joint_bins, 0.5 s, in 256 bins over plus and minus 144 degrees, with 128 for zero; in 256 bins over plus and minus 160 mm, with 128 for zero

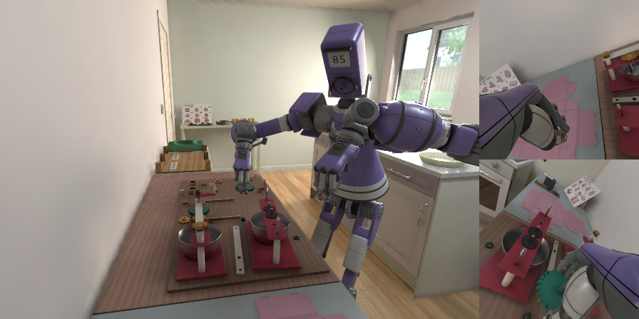R joints 71 57 -50 118 69 -69 10, 464 -161 166, 0 -2 -100, 74 67 -2, 63, tips 15 10 124, 25 88 126, 5 87 125, -10 42 56. L joints 107 57 -74 110 65 -81 52, 531 221 274, 0 0 -100, -100 0 0, 0, tips 14 -41 124, 24 -50 125, 6 -50 125, -10 -41 61. Torso joints 487. Base. Camera 1086 544 542, -62 -73 -28, -76 65 0

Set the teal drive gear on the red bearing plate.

136 107 122 123 111 112 153 127 128 128 128 127 127 128 128 128 128 128 129 127 128 128 128 128 128 128 128 0 128 128 128 128 128 128 128 128 128 128 128 128 128 128 128 128
